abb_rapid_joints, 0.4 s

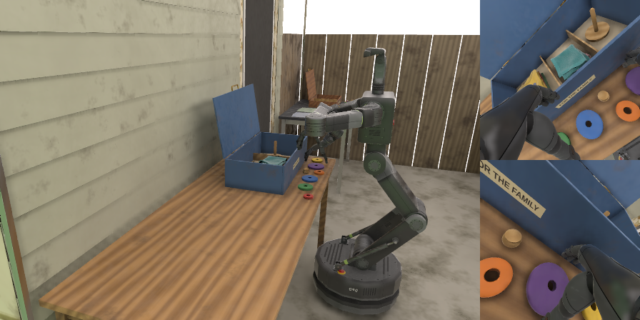R joints 67 37 -108 133 17 -91 105, 317 -96 826, 0 0 -100, 100 1 0, 96, tips 15 -18 120, 21 111 121, 4 112 122, -12 112 118, -28 110 98. L joints 86 48 -86 140 63 -92 86, 322 131 983, -21 2 -98, -98 8 21, 96, tips 15 12 123, 21 -105 124, 4 -107 125, -13 -107 122, -28 -105 102. Torso joints 317. Base. Camera -21 2176 1572, 33 -89 -31, -94 -35 1
T_ROB_R: MoveAbsJ [66.8,36.8,-108.5,133.5,16.6,-90.5,105.0], vmax, fine, tool0;
T_ROB_R: g_MoveTo 96.0;
T_ROB_R: Set_thumb [14.9,-18.0,120.2];
T_ROB_R: Set_index [20.6,111.2,120.9];
T_ROB_R: Set_middle [3.9,112.0,122.1];
T_ROB_R: Set_ring [-12.3,112.3,118.5];
T_ROB_R: Set_little [-28.1,110.2,98.1];
T_ROB_L: MoveAbsJ [86.4,47.8,-85.6,139.9,63.4,-91.7,86.3], vmax, fine, tool0;
T_ROB_L: g_MoveTo 96.0;
T_ROB_L: Set_thumb [15.1,11.9,123.1];
T_ROB_L: Set_index [21.4,-105.3,124.2];
T_ROB_L: Set_middle [3.7,-106.6,125.1];
T_ROB_L: Set_ring [-12.8,-107.0,121.7];
T_ROB_L: Set_little [-28.2,-104.7,102.0];
Set_torso [317.1];
Set_base [0.0,0.0,0.0];

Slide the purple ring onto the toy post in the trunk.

T_ROB_R: MoveAbsJ [64.1,36.6,-109.8,130.2,13.1,-88.0,105.3], vmax, fine, tool0;
T_ROB_R: Set_thumb [14.9,-16.3,120.6];
T_ROB_R: Set_index [20.6,109.9,122.0];
T_ROB_R: Set_middle [3.9,110.4,122.6];
T_ROB_R: Set_ring [-12.4,111.3,119.5];
T_ROB_R: Set_little [-28.2,107.8,99.6];
T_ROB_L: Set_thumb [15.6,11.9,122.9];
T_ROB_L: Set_index [21.4,-105.5,124.1];
T_ROB_L: Set_middle [3.7,-106.8,125.1];
T_ROB_L: Set_ring [-12.7,-106.7,121.8];
T_ROB_L: Set_little [-28.0,-104.1,102.3];
Set_base [0.1,0.0,0.0];
